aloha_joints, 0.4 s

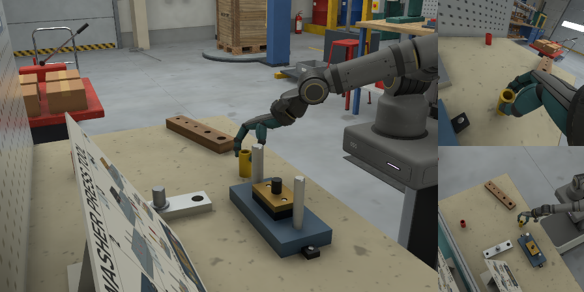R joints -77 61 -81 113 60 26 50, 556 40 51, 44 19 -88, 40 -92 0, 24, tips 13 21 104, 20 57 105, 5 57 105. Torso joints 533. Base. Camera 928 846 442, -33 -86 -38, -93 37 -3
[-1.339, 1.067, -1.406, 1.975, 1.046, 0.449, 0.880, 0.30, 0.013, 0.021, 0.104, 0.020, 0.057, 0.105, 0.005, 0.057, 0.105, 0.533, 0.000, 0.000, 0.000]

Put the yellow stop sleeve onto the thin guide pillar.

[-1.435, 1.022, -1.520, 1.992, 0.980, 0.525, 0.883, 0.11, 0.014, 0.036, 0.100, 0.019, 0.048, 0.103, 0.005, 0.049, 0.103, 0.533, 0.000, 0.000, 0.000]
